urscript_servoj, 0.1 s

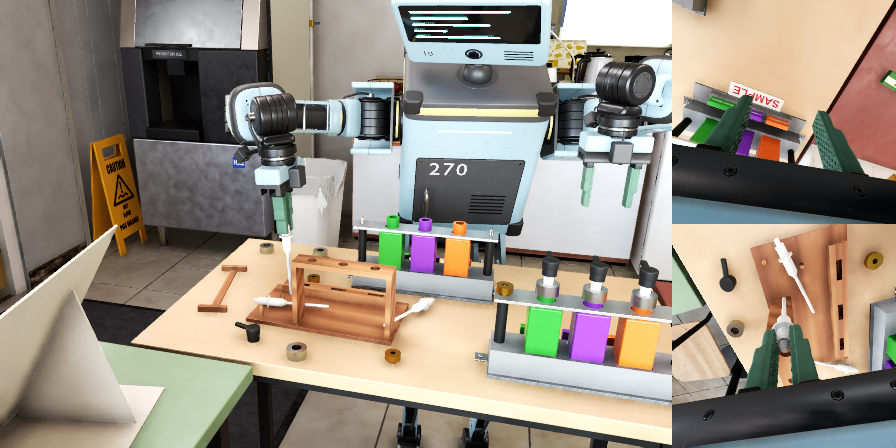R joints 130 59 -91 88 98 -96 -48, 544 -387 195, 2 7 -100, -98 21 -1, 13. L joints 137 41 -90 100 -74 100 -121, 500 200 252, 0 0 -100, 2 100 0, 62. Torso joints 385. Base. Camera 1571 -187 576, -94 -9 -34, -10 99 0
servoj([2.2667, 1.0362, -1.5920, 1.5381, 1.7176, -1.6698, -0.8408]) # right
rq_move(225) # right
servoj([2.3865, 0.7158, -1.5652, 1.7455, -1.2977, 1.7383, -2.1035]) # left
rq_move(112) # left
set_torso([0.385])
set_base([0.000, 0.000, 0.0000])

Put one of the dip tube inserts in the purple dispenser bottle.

servoj([2.3607, 1.0018, -1.5732, 1.4793, 1.7582, -1.7738, -0.8501]) # right
rq_move(254) # right
servoj([2.3915, 0.7153, -1.5629, 1.7449, -1.2953, 1.7419, -2.1027]) # left
set_torso([0.383])
